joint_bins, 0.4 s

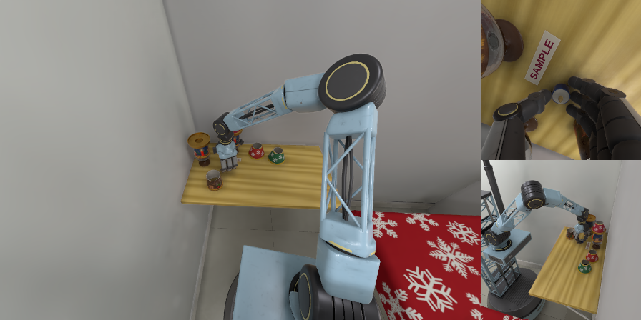R joints 1 44 52 105 -42 50 -145, 588 400 32, 2 6 -100, -82 -56 -5, 34, tips 0 -30 176, 30 22 178, 0 28 179, -30 22 178. Torso joints 375. Base. Head 10 48. Camera 18 217 724, 66 12 -74, 17 -99 0

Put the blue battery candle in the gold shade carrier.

129 126 130 128 130 130 127 28 128 138 126 128 129 127 128 124 127 128 128 126 128 128 128 128 128 128
